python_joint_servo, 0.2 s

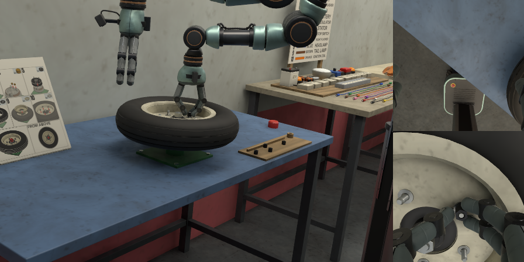R joints 13 10 72 10 -86 162, 485 -318 138, -1 0 -100, -97 -25 1, 8, tips 0 -13 145, 12 11 146, -12 13 147. L joints 49 -15 46 -10 -96 101, 638 90 314, 0 0 -100, 0 -100 0, 126, tips 0 75 145, 12 -74 147, -12 -74 147. Torso joints 939. Base. Camera 506 1303 528, -3 -96 -27, -100 1 9
right.servo_j([0.233, 0.177, 1.254, 0.171, -1.496, 2.832])
right.gripper.move(0.008)
right.move_thumb(0.000, -0.013, 0.145)
right.move_index(0.012, 0.011, 0.146)
right.move_middle(-0.012, 0.013, 0.147)
left.servo_j([0.858, -0.264, 0.797, -0.173, -1.671, 1.756])
left.gripper.move(0.126)
left.move_thumb(0.000, 0.075, 0.145)
left.move_index(0.012, -0.074, 0.147)
left.move_middle(-0.012, -0.074, 0.147)
torso.move(0.939)
base.move(0.000, 0.000, 0.000)

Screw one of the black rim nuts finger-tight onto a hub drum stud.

right.servo_j([0.225, 0.178, 1.291, 0.170, -1.523, 2.332])
right.move_middle(-0.012, 0.012, 0.146)
